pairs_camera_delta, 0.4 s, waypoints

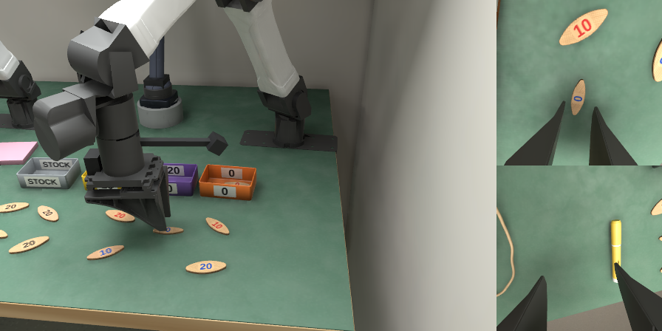R -562 -28 684, 7 86 51, 98 4 -21, 75. L -127 78 669, 3 86 51, -2 51 -86, 31. Camera 440, -1 -86 -52

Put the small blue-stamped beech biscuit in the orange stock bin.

L: position x=+2 y=+14 z=+10 rotation rx=+0.2 ry=+0.3 rz=+0.1
